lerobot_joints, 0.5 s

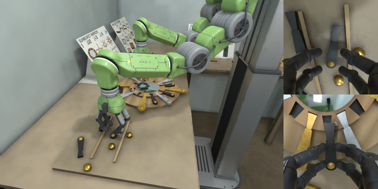R joints -22 4 21 88 122 145 122, 465 -46 883, 1 0 -100, 93 37 1, 11, tips 19 -14 145, 18 14 145, -18 17 146, -18 -17 146. L joints 30 7 36 57 43 -124 4, 486 432 856, 0 0 -100, -99 16 0, 31, tips 19 24 146, 18 -23 147, -18 -23 147, -18 23 147. Torso joints 774. Base. Camera 297 903 1304, 15 -84 -52, -99 -17 0
{"right_j1.pos": -21.6, "right_j2.pos": 3.7, "right_j3.pos": 20.7, "right_j4.pos": 87.6, "right_j5.pos": 121.5, "right_j6.pos": 145.4, "right_j7.pos": 121.8, "right_grip.pos": 9, "right_thumb_x.pos": 18.5, "right_thumb_y.pos": -13.8, "right_thumb_z.pos": 144.9, "right_index_x.pos": 18.4, "right_index_y.pos": 13.5, "right_index_z.pos": 144.7, "right_middle_x.pos": -18.4, "right_middle_y.pos": 17.0, "right_middle_z.pos": 145.8, "right_ring_x.pos": -18.4, "right_ring_y.pos": -16.7, "right_ring_z.pos": 145.8, "left_j1.pos": 30.1, "left_j2.pos": 6.8, "left_j3.pos": 36.0, "left_j4.pos": 56.6, "left_j5.pos": 43.2, "left_j6.pos": -123.7, "left_j7.pos": 3.7, "left_grip.pos": 24, "left_thumb_x.pos": 18.9, "left_thumb_y.pos": 23.7, "left_thumb_z.pos": 146.3, "left_index_x.pos": 18.4, "left_index_y.pos": -23.1, "left_index_z.pos": 146.5, "left_middle_x.pos": -18.4, "left_middle_y.pos": -23.1, "left_middle_z.pos": 146.5, "left_ring_x.pos": -18.4, "left_ring_y.pos": 23.0, "left_ring_z.pos": 146.5, "t1.pos": 773.7, "forward.pos": 0.0, "left.pos": 0.0, "turn_left.pos": 0.0}

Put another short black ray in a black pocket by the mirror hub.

{"right_j1.pos": -22.8, "right_j2.pos": 4.1, "right_j3.pos": 17.6, "right_j4.pos": 87.9, "right_j5.pos": 125.3, "right_j6.pos": 141.0, "right_j7.pos": 125.9, "right_grip.pos": 0, "right_thumb_x.pos": 18.5, "right_thumb_y.pos": -0.5, "right_thumb_z.pos": 139.2, "right_index_x.pos": 18.4, "right_index_y.pos": -6.0, "right_index_z.pos": 136.0, "right_middle_x.pos": -18.4, "right_middle_y.pos": -7.7, "right_middle_z.pos": 134.1, "right_ring_x.pos": -18.4, "right_ring_y.pos": 8.2, "right_ring_z.pos": 134.0, "left_j1.pos": 30.1, "left_j2.pos": 6.7, "left_j3.pos": 36.1, "left_j4.pos": 56.6, "left_j5.pos": 43.3, "left_j6.pos": -123.8, "left_j7.pos": 3.7, "left_grip.pos": 24, "left_thumb_x.pos": 18.9, "left_thumb_y.pos": 23.7, "left_thumb_z.pos": 146.2, "left_index_x.pos": 18.4, "left_index_y.pos": -22.9, "left_index_z.pos": 146.8, "left_middle_x.pos": -18.4, "left_middle_y.pos": -22.7, "left_middle_z.pos": 146.5, "left_ring_x.pos": -18.4, "left_ring_y.pos": 23.6, "left_ring_z.pos": 146.5, "t1.pos": 773.8, "forward.pos": -0.1, "left.pos": 0.0, "turn_left.pos": 0.0}
